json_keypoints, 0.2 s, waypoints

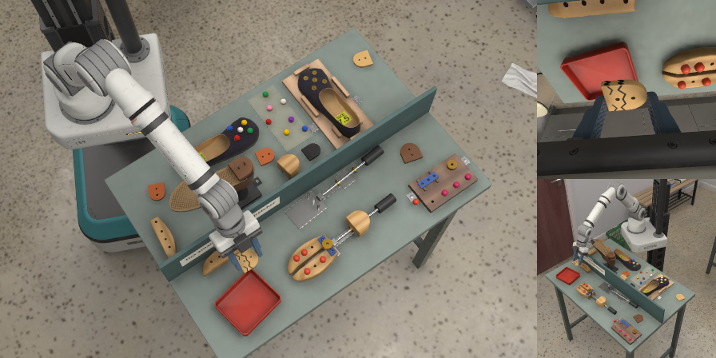R 645 375 143, 37 17 -91, -41 91 0, 49. Camera 1130 405 1766, -39 3 -92, 17 98 -4
{"arm": {"points": [600.0, 354.8, 252.3, 658.8, 343.3, 142.7, 630.6, 406.5, 142.8]}}

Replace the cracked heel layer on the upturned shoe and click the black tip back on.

{"arm": {"points": [651.3, 348.8, 228.7, 709.5, 340.2, 119.4, 683.8, 398.0, 119.5]}}
